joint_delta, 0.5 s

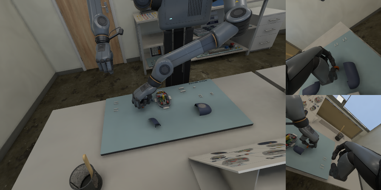R joints 18 137 -65 135 -11 -4 124, 401 -399 936, 0 0 -100, 100 0 0, 2, tips 17 33 108, 25 59 109, 6 44 75, -13 40 67. L joints 69 5 -89 72 55 -32 25, 496 -265 784, 1 -7 -100, -35 93 -7, 0, tips 17 -35 108, 24 -53 110, 6 -44 75, -13 -40 67. Torso joints 639. Base. Camera 992 -180 1259, -77 -11 -63, -3 99 -14

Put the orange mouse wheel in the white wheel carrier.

R500500500500500500500501t500500500i499500500m500500499r500500499 L507517508528498486507500t501496497i500505497m500500495r500500495
